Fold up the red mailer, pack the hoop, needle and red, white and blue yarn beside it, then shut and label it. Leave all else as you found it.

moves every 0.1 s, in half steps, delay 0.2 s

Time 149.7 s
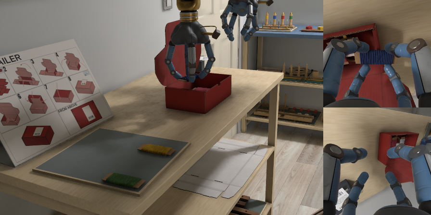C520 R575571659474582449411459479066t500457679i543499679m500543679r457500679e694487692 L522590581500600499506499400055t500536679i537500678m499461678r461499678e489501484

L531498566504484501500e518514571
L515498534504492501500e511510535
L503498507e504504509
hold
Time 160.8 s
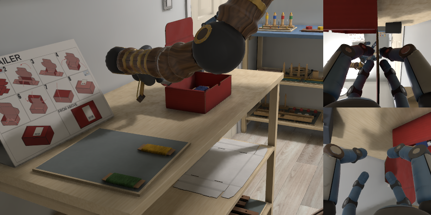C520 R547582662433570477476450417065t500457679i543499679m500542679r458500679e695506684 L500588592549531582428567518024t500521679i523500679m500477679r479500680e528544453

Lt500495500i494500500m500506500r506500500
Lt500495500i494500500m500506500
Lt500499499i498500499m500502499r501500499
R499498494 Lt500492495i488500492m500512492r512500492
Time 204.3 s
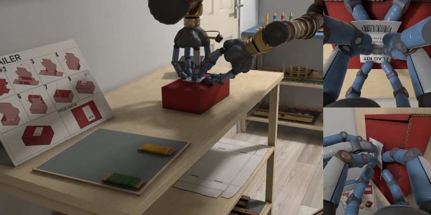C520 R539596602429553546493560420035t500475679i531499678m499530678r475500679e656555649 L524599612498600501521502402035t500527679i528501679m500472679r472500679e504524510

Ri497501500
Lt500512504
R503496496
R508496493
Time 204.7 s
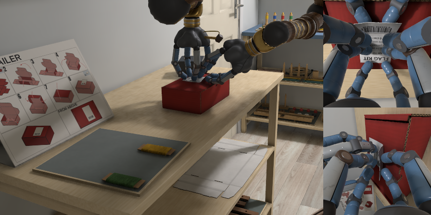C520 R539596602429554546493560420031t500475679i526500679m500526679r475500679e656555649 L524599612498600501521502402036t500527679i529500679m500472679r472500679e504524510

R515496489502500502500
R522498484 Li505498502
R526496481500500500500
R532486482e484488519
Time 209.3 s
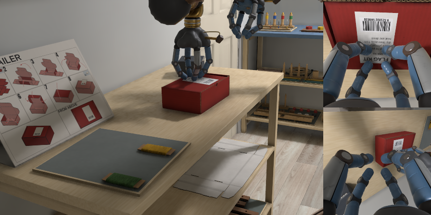C520 R577569649469582452409459490031t500475679i525500679m500526679r475500679e697538658 L524599612497600502521502402036t500528678i528500678m500472678r472500679e504524509

L497444483502500498500t500509500i510500500m500490500r490500500
L494444468505500497500t500502500i504500500m500496500r496500500e479480465
L486454440512500492500t500498500m500501500r501500500e463462423
L479464414517500487500e453442382
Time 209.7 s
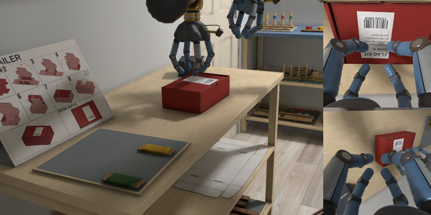C520 R577569649469582452409459490031t500475679i525500679m500526679r475500679e697538658 L524592611498600502521503402063t500542679i540500679m500460679r459500679e503523507

L474470399519502486500i499500500e452422359
L474472392520502484500e457404352
L474472392518500481500e469392355
L475472395518500481500e486388364
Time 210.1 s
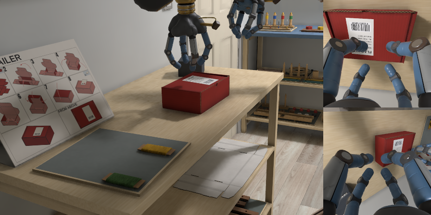C520 R577569649469582452409459490031t500475679i525500679m500526679r475500679e697538658 L520584595504599514521513403060t500540679i540500679m500460679r460500679e493511483

L477474397518500483500e510414363
L476474399518500483500e538456359
L474476399520502484500e560486359
L473476394520502484500e574492362
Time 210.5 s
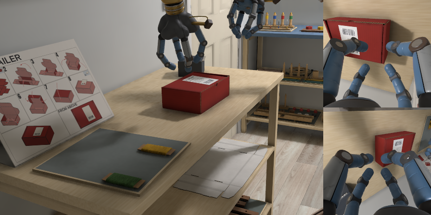C520 R577569649469582452409459490031t500475679i525500679m500526679r475500679e697538658 L515578573516595528523524406060t500540679i540500679m500460679r460500679e491489451

L474474392520500484500e584494373
L477476407517500485500e578500400
L483482427515500489500e566506428
L491490457509502494500
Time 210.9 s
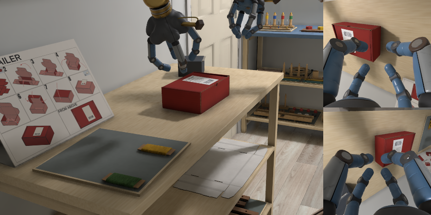C520 R577568649469582452409459490031t500475679i525500679m500526679r475500679e697538658 L509572550526587542526536410060t500540679i540500679m500460679r460500679e507486420

L497496485
hold
hold
hold
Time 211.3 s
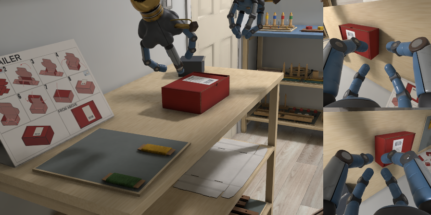C520 R577568649469582452409459490031t500475679i525500679m500526679r475500679e697538658 L507569540531582549527542413060t500540679i540500679m500460679r460500679e517487409

hold
hold
hold
L504498501
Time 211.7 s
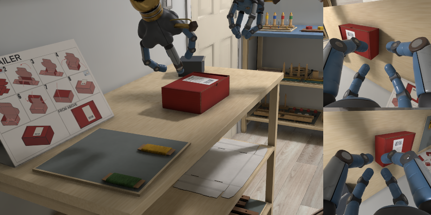C520 R577569649469582452409459490031t500475679i525500679m500526679r475500679e697538658 L507569540531582548527541413060t500540679i540500679m500460679r460500679e517487410

hold
hold
hold
hold
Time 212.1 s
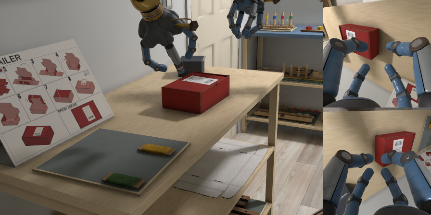C520 R577569649469582452409459490031t500475679i525500679m500526679r475500679e697538658 L507569540531582548527541413060t500540679i540500679m500460679r460500679e517487410

hold
hold
hold
hold
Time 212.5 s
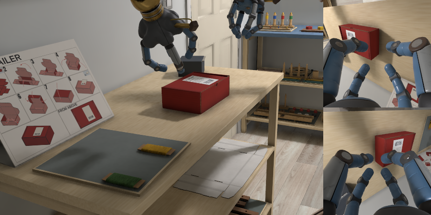C520 R577568649469582452409459490031t500475679i525500679m500526679r475500679e697538658 L507569540531582548527541413060t500540679i540500679m500460679r460500679e517487410

hold
hold
hold
hold
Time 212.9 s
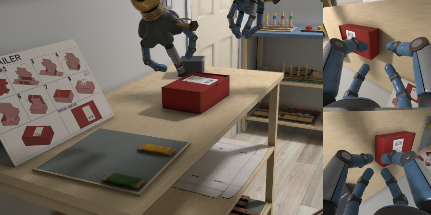C520 R577569649469582452409459490031t500475679i525500679m500526679r475500679e697538658 L507569540531582548527541413060t500540679i540500679m500460679r460500679e517487410

done
